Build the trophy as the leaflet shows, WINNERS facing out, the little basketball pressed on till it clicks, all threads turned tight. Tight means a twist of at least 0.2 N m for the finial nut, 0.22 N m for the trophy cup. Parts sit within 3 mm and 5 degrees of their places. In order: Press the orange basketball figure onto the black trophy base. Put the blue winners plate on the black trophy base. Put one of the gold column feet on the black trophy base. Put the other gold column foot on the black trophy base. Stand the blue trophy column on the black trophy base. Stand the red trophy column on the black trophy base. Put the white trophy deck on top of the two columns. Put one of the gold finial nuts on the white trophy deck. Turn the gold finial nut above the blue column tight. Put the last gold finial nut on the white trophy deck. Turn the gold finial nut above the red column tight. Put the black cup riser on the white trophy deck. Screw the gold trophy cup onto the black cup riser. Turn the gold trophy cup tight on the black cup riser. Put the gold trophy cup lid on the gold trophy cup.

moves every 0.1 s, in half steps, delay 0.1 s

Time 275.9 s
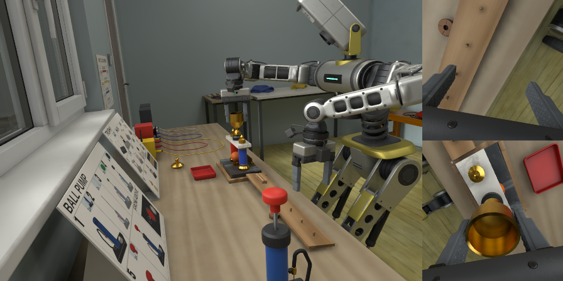C515 R519563558499600500400500510058e544518625 L563594457493600501591506541097e627521421

R501500504499610498500
R501500504499608498500
R503500503499608498500
R503500503499610498500
R503500501499610498500
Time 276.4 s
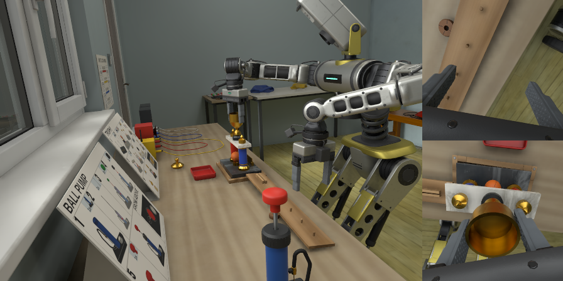C515 R519563558499600500456499590058e544517625 L563594458493600501591506541097e627521421

R503500501499608498500
R503500501499608498500
R503500501497610499500e502492506
R503500501497610499500
R502500499497608499500
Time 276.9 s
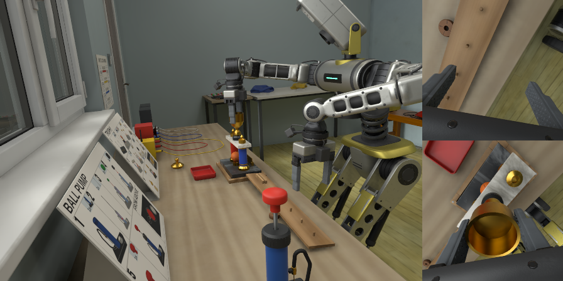C515 R519563558500600501544499590058e544515625 L563594458493600501591506541097e627521421

R502500499497608499500
R502500499498610501500
R502500499498602501500e503488503
R502500499498564501500
hold
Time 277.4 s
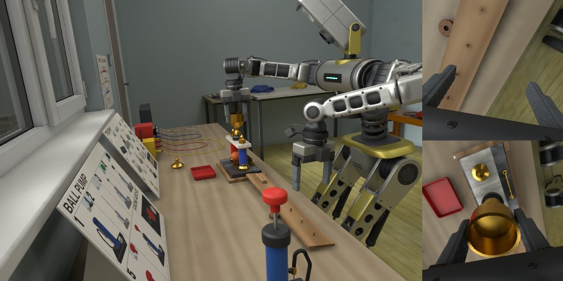C515 R519563558501600500599499511058e544513626 L563594458493600501591506541097e627520421

hold
R500500500500500500500
hold
hold
R500500500500500500510
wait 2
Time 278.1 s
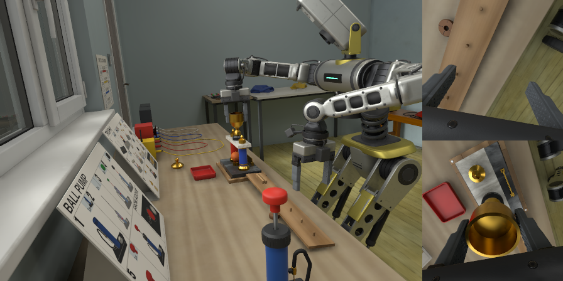C515 R519563558501600499600499501068e545513626 L563594458493600501591506541097e627520421

hold
R500500500500492500500
R500500500500454500500
R500500500500414500500
R500500500500396500500
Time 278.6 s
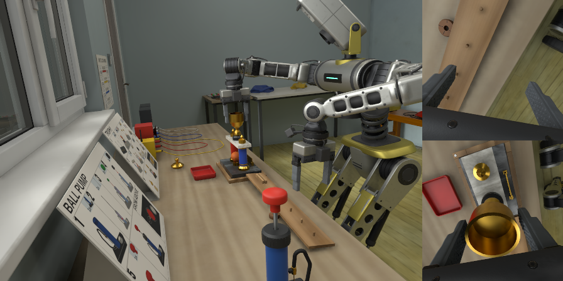C515 R519563558501600500599499515068e545513626 L563594458493600501591506541097e627521421

R500500500498392501500
R500500500498390501500
R500500500501390502500
R500500500501392502500
R500500500500392500500
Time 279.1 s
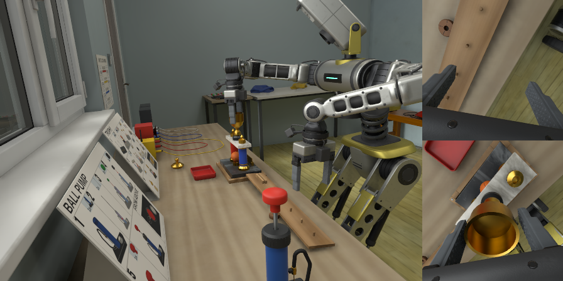C515 R519563558501600500541500591068e544516626 L563594458493600501591506541097e627521421

R500500500500392500500
R500500500500390500500e500500500
R500500500500390500500
R500500500498392501500
R500502500500392500500
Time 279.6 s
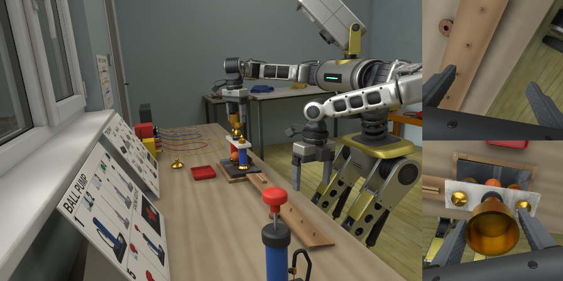C515 R519563558500600500436500577068e544517625 L563594458493600501591506541097e627520421

R500500500500392500500
R500498500500392500500
R500500500498390501500
R500502500498390501500
R500500500500392500500
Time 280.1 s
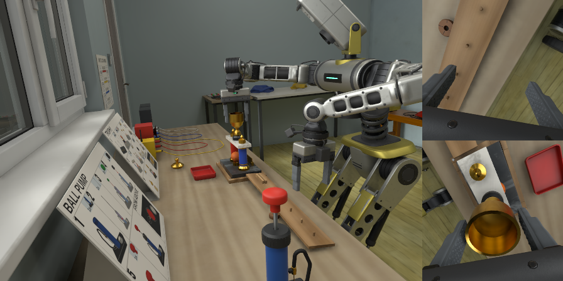C515 R519563558500600499401500486068e544519626 L563594458493600501591506541097e627520421

R500500500501392502500
R500500500501392502500e500498500
R500500500500392500500
R500498500500390500500
R500500500500390500500
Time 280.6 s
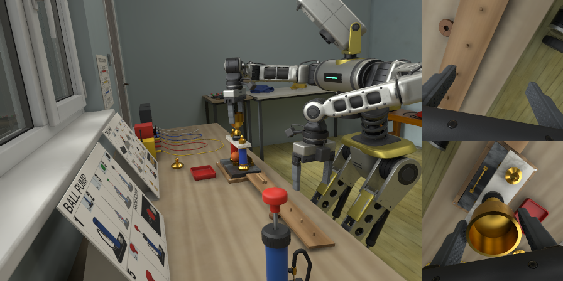C515 R520563558500600499459499409068e544520626 L563594458493600501591506541097e627520421

R500500500500392500500
R500500500500392500500
R500500500500392500500
R500500500500390500500
R500500500500398500500
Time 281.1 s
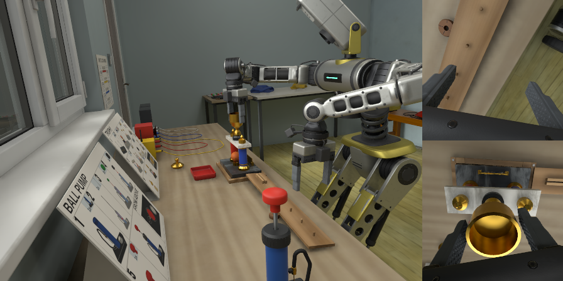C515 R520563558500600499547499412068e543521625 L563594458493600501591506541097e627520421

R500500500500436500500
hold
hold
R500500500500500500460
R500500500500500500460
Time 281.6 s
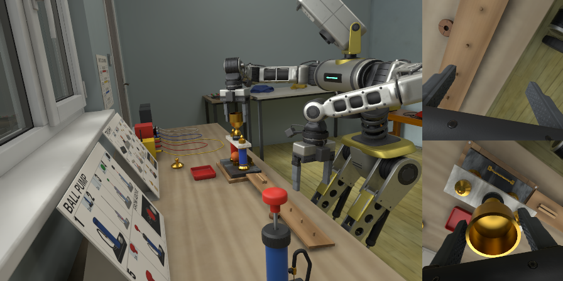C515 R519563558501600499583499444068e543522625 L563594458493600501591506541097e627520421

R500500500500500500460
R500500500501500502490
R500500500501508502490
R500500500500546500490
R500500500500586500500e501494502
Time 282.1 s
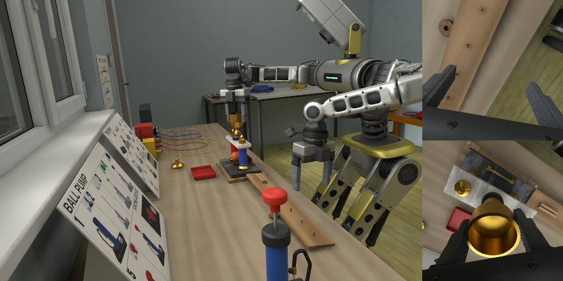C515 R520563558501600499580499440058e543522625 L563594458493600501591506541097e627520421

R500500500500604500500
R498500501500608500500
R498500501500610500500
R498500501500610500500
R499500503500610500500e503488501
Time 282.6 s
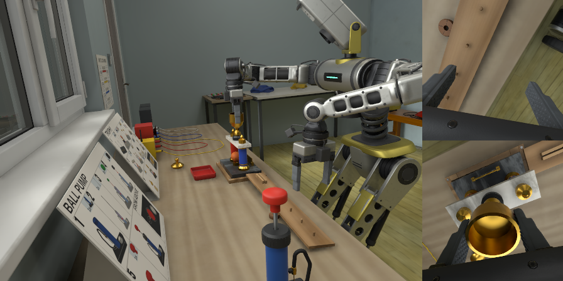C515 R520563558500600499505499400058e543521625 L563594458493600501591506541097e626520421

R499500503500610500500 Le504504499
R499500503499610498500
R499500503499608498500
R499500503499610498500
R499500504499610498500
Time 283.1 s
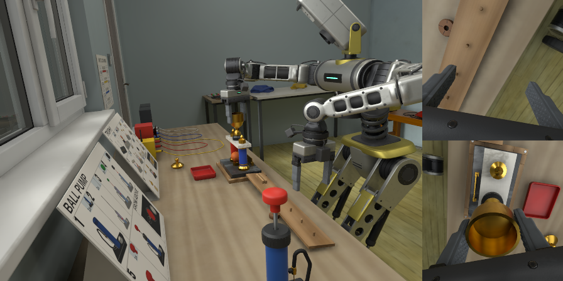C515 R519563558500600500418499443058e544518625 L563594458493600501591506541097e627520421

R499500504499610498500
R501500504499610498500
R501500504499610498500
R501500504499608498500
R501500504499608498500
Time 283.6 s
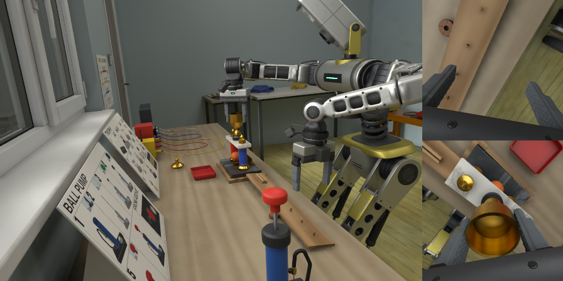C515 R519563558499600500413499549058e544518625 L563594458493600501591506541097e627521421

R503500503499610498500
R503500503499610498500
R503500503497608499500
R503500501497608499500
R503500501497610499500
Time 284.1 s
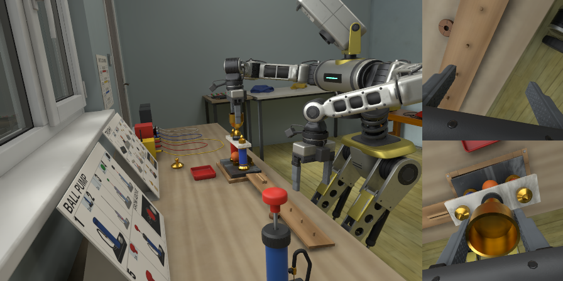C515 R519563558500600501486499599058e544517625 L563594458493600501591506541097e627521421

R503500501497610499500
R503500501497608499500e504488505
R503500501498608501500
R502500499498610501500
R502500499498610501500
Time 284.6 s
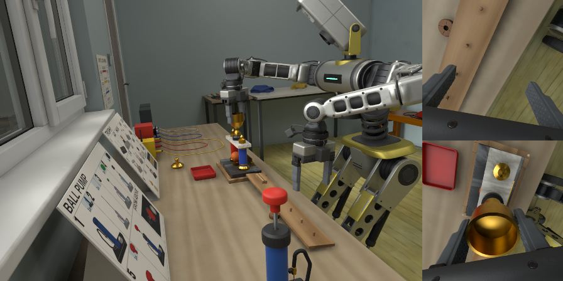C515 R519563558501600500583499556058e544514626 L563594458493600501591506541097e627521421

R502500499498602501500
R502500499498564501500
hold
hold
hold
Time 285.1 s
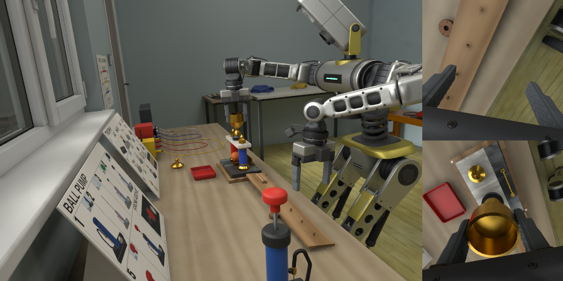C515 R519563558501600500600499500058e545513626 L563594458493600501591506541097e627521421

R500500500500500500510
hold
hold
hold
R500500500500476500500
R500500500500432500500
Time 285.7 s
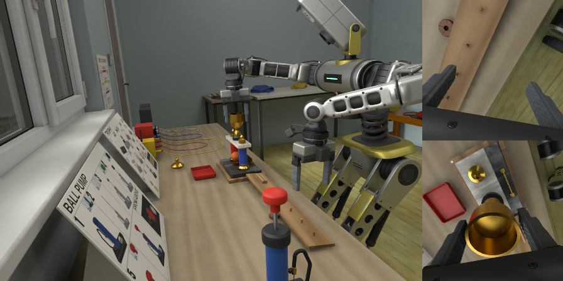C515 R519563558501600500600499502068e545513626 L563594458493600501591506541097e627521421

R500500500498402501500
R500500500498392501500
R500500500501390502500
R500500500501390502500
R500500500500392500500
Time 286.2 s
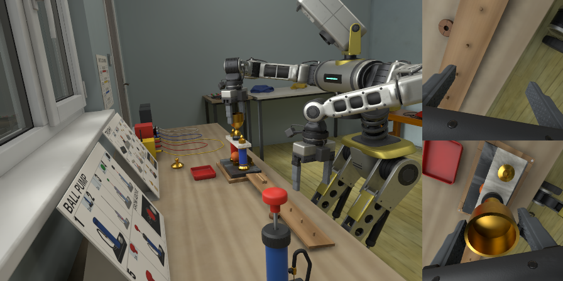C515 R519563558500600500559500581068e544516626 L563594458493600501591506541097e627521421

R500502500500392500500e500498500
R500500500500390500500
R500498500500390500500
R500500500500392500500
R500500500498392501500
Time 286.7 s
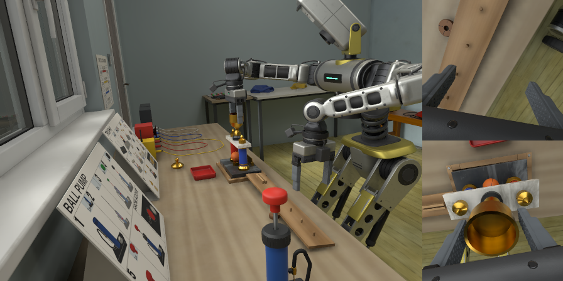C515 R520563559501600500472500596068e544516626 L563594458493600501591506541097e627521421

R500500500498390501500
R500502500500392500500
R500500500501392502500
R500500500501390502500
R500500500500390500500
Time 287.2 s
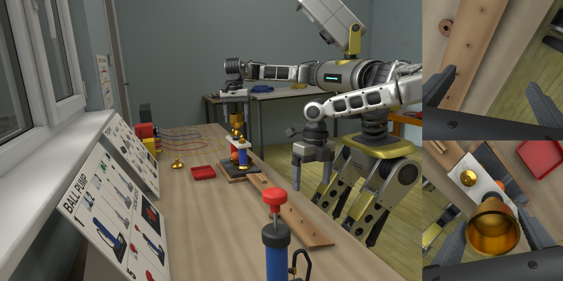C515 R519563558500600500401500517068e544519626 L563594458493600501591506541097e627521421

R500500500500392500500
R500500500500392500500
R500500500500392500500
R498500501500392500500e500498500
R500500500500390500500
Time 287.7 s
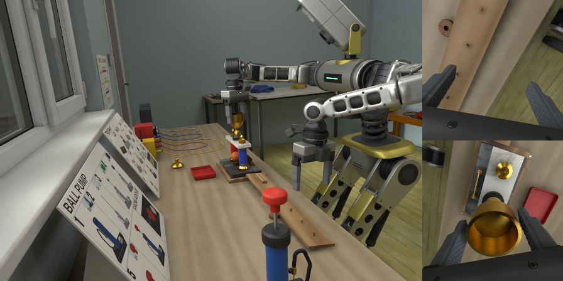C515 R520563558500600500426500433068e544520626 L563594458493600501591506541097e627521421

R500500500500390500500
R500500500500390500500
R500500500500392500500
R500500500500392500500
R500500500500392500500
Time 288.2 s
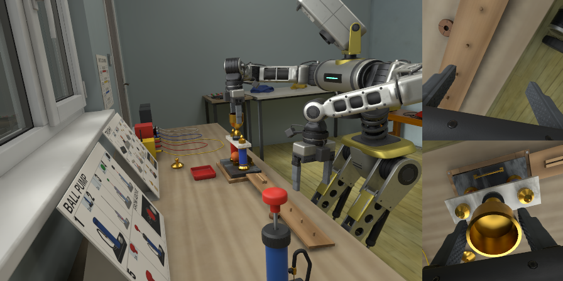C515 R519563559500600499519499402068e543521626 L563594458493600501591506541097e627521421

R500500500500390500500
R500500500500414500500
R500500500500458500500
hold
hold
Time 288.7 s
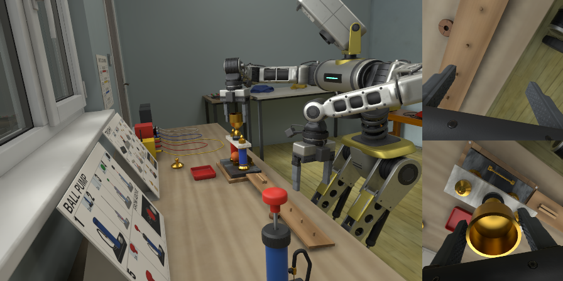C515 R519563559501600500583499445068e543522625 L563594458493600501591506541097e627521421

R500500500500502500460
R500500500500500500460
R500500500500500500460
R500500500500500500490
R500500500500524500490
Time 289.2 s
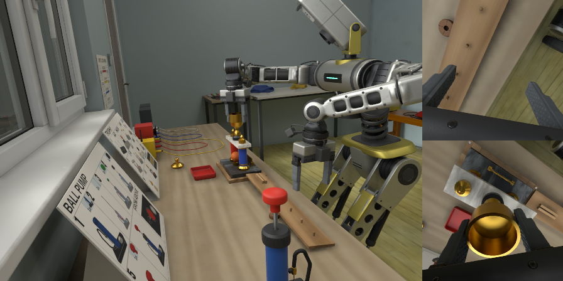C515 R520563558501600500583499445058e543522625 L563594458493600501591506541097e627521421

R498500501500568500490
R498500501500598500500e501492504
R498500501500608500500
R498500501500610500500
R498500501500610500500
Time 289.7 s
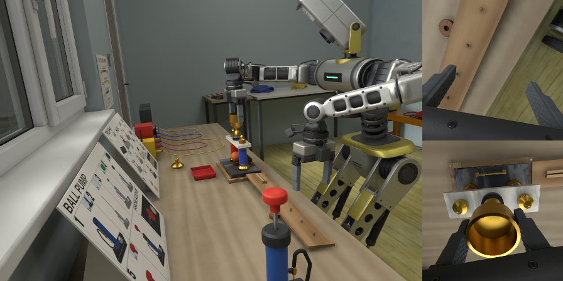C515 R520563558500600499535499406058e543521626 L563593458493600501591506541097e626520421

R498500501500610500500
R499500503500610500500
R499500503500610500500e503488501
R499500503500610500500 Le504504499
R499500503500610500500
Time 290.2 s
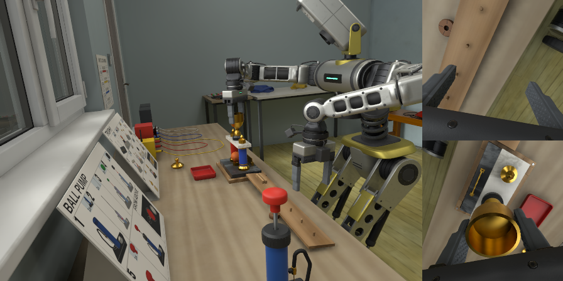C515 R520563558500600499431499428058e544520625 L563594458493600501591506541097e627521421

R499500504499610498500
R499500504499610498500
R499500504499610498500
R499500504501610497500
R501500504501608497500
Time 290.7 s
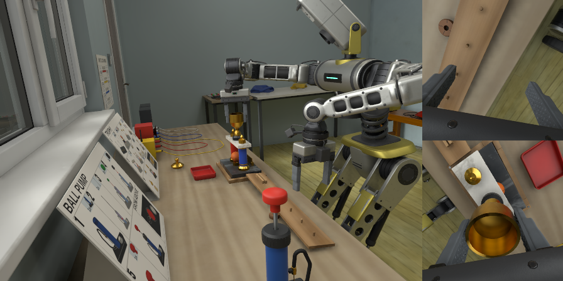C515 R519563558499600500401499511058e544518626 L563594458493600501591506541097e627521421

R501500504499608498500
R501500504499610498500
R503500503499610498500
R503500503499610498500
R503500503499610498500
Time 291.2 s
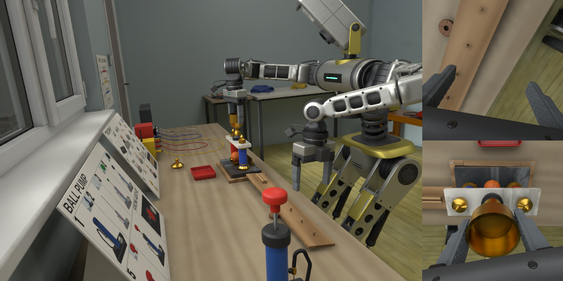C515 R519563558499600500466499594058e544517625 L563594458493600501591506541097e627521421

R503500503499608498500
R503500501497608499500
R503500501497610499500
R503500501497610499500
R503500501497610499500e504486505
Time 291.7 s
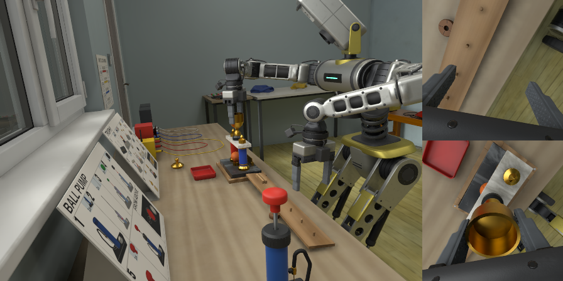C515 R519563558500600501562499578058e544516625 L563594458493600501591506541097e627521421

R502500499498608501500
R502500499498608501500
R502500499498584501500
R500500500498542501500
hold
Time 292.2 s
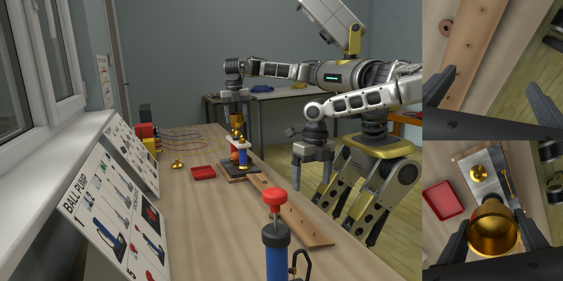C515 R519563559501600500600499502058e545513626 L563594458493600501591506541097e627521421

hold
R500500500500500500510
hold
hold
hold
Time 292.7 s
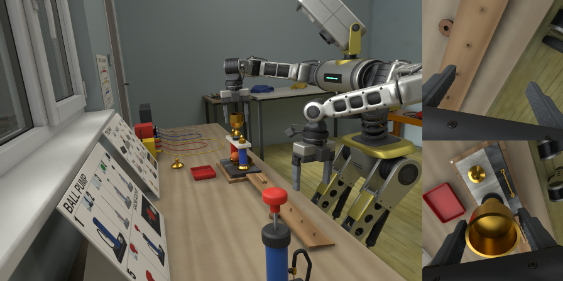C515 R519563559501600500600499500068e545513626 L563594458493600501591506541097e627521421

R500500500498492501500
R500500500498456501500
R500500500500414500500
R500500500501394502500
R500500500501392502500
